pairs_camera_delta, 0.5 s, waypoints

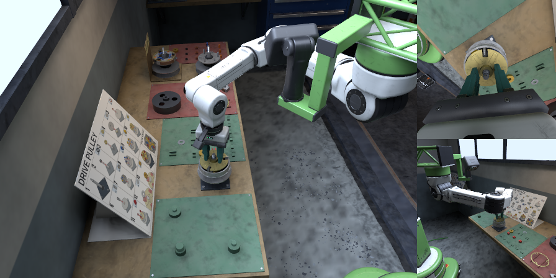R 17 59 1121, 4 73 68, -96 -17 24, 36. Base. Camera 914, -4 -73 -68

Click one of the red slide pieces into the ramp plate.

position x=-1 y=-58 z=+2 rotation rx=-0.2 ry=-4.9 rz=-4.1 | base forward=+0 left=+0 turn_left=+0.0
